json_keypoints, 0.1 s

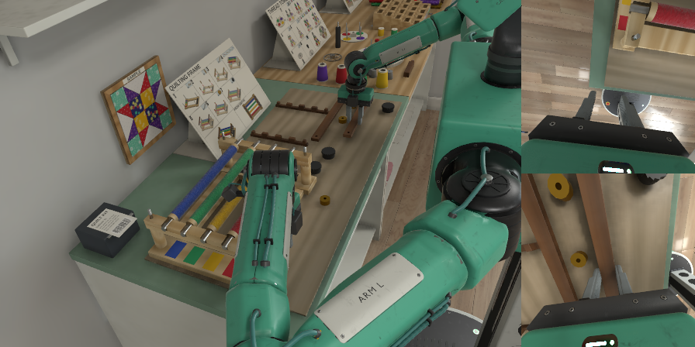R 414 -530 859, 0 -1 -100, -100 6 0, 27. L 403 238 1011, 0 0 -100, -11 -99 0, 46. Base. Camera 159 780 1677, 35 -71 -61, -92 -37 -10
{"right": {"points": [413.5, -528.9, 979.0, 437.4, -531.0, 859.1, 390.5, -528.2, 858.9]}, "left": {"points": [403.0, 238.3, 1130.7, 399.1, 205.5, 1010.8, 406.5, 270.7, 1010.7]}, "base": [0.0, 0.0, 0.000]}

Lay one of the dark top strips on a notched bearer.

{"right": {"points": [426.6, -499.6, 1013.9, 437.1, -499.2, 894.0, 417.2, -501.2, 893.9]}, "left": {"points": [402.4, 238.7, 1130.9, 398.6, 205.8, 1011.0, 406.0, 271.0, 1010.8]}, "base": [0.1, 0.0, 0.000]}
